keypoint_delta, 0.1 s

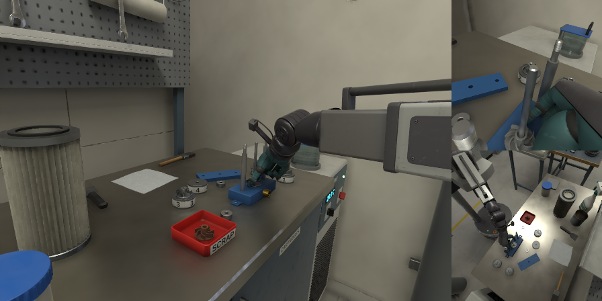R 96 274 704, -47 87 14, 41 7 91, 29, tips 16 11 122, 16 77 123, 7 33 74, -8 29 68, -18 31 60. Base. Camera 319, 1 26 96, 100 -4 0

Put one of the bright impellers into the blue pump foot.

R503497499498500494502501503t499501500i499512499m499502508r500501507l501500507 B500500500
